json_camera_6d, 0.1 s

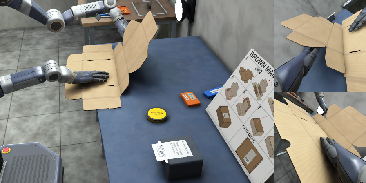R -226 -9 1569, 24 70 67, 76 -57 32, 33, tips 55 104 75, 26 147 93, 4 157 96, -18 148 94, -40 122 87. L -52 -239 1764, 17 91 38, -62 -21 76, 30, tips 55 -104 75, 27 -144 96, 5 -153 102, -17 -145 97, -39 -121 88. Base. Camera 1638, 0 -83 -55
{"right": {"position": [-0.226, -0.009, 1.569], "rotation": [-0.607, -0.432, 0.667, 0.759, -0.565, 0.324], "gripper": 0.033, "thumb": [0.055, 0.104, 0.075], "index": [0.026, 0.147, 0.093], "middle": [0.004, 0.157, 0.096], "ring": [-0.018, 0.148, 0.094], "little": [-0.040, 0.122, 0.087]}, "left": {"position": [-0.052, -0.239, 1.764], "rotation": [-0.769, 0.362, -0.526, -0.617, -0.206, 0.760], "gripper": 0.030, "thumb": [0.055, -0.104, 0.075], "index": [0.027, -0.144, 0.096], "middle": [0.005, -0.153, 0.102], "ring": [-0.017, -0.145, 0.097], "little": [-0.039, -0.121, 0.088]}, "base": [0.000, 0.000, 0.000]}

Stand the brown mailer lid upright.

{"right": {"position": [-0.229, -0.001, 1.573], "rotation": [-0.613, -0.436, 0.658, 0.766, -0.530, 0.362], "gripper": 0.017, "thumb": [0.055, 0.104, 0.075], "index": [0.027, 0.141, 0.100], "middle": [0.004, 0.150, 0.104], "ring": [-0.018, 0.143, 0.100], "little": [-0.040, 0.123, 0.084]}, "left": {"position": [-0.054, -0.243, 1.761], "rotation": [-0.773, 0.347, -0.531, -0.616, -0.214, 0.758], "gripper": 0.029, "thumb": [0.056, -0.104, 0.074], "index": [0.027, -0.144, 0.096], "middle": [0.005, -0.153, 0.102], "ring": [-0.017, -0.145, 0.097], "little": [-0.040, -0.123, 0.085]}, "base": [0.000, 0.000, 0.000]}
